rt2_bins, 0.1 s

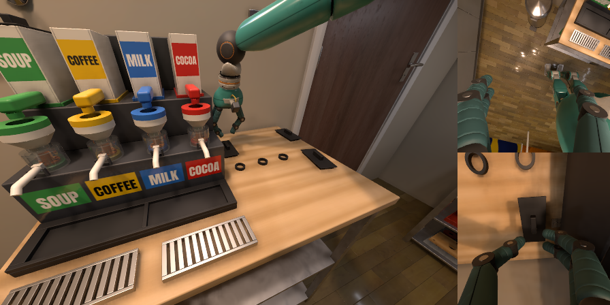R 568 -349 78, 17 -6 -98, 34 94 0, 27, tips 0 -23 146, 12 22 146, -12 22 147. L 265 339 362, 0 0 -100, 0 -100 0, 126, tips 0 75 145, 12 -74 147, -12 -74 147. Base. Head -38 31. Camera 179 -55 287, 67 -52 -52, -61 -79 0

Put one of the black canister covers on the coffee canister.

0 128 128 127 128 128 128 199 128 128 128 128 128 128 128 128 128 128 128 128 128 128 128 0 128 128 128 128 128 128 128 128 128 128 128 128 128 128
